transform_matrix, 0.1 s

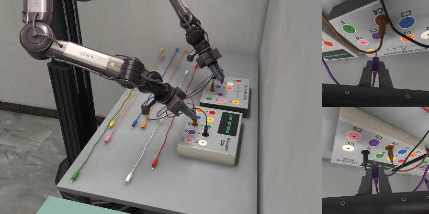R 582 -176 134, 52 48 -71, -68 74 0, 12. L 595 144 133, 68 -21 -71, 30 96 0, 12. Base. Camera 888 -1051 751, -37 76 -54, 90 43 0
right matrix: -0.520 -0.677 0.521 0.582 -0.481 0.736 0.476 -0.176 -0.706 -0.003 -0.708 0.134; gripper: 0.012
left matrix: -0.676 0.295 0.675 0.595 0.212 0.955 -0.206 0.144 -0.706 0.004 -0.709 0.133; gripper: 0.012
base: 0.000 0.000 0.000

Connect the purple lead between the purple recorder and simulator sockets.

right matrix: -0.520 -0.677 0.521 0.581 -0.481 0.736 0.476 -0.176 -0.706 -0.003 -0.708 0.120; gripper: 0.000
left matrix: -0.676 0.295 0.675 0.594 0.212 0.955 -0.206 0.144 -0.706 0.004 -0.708 0.119; gripper: 0.000
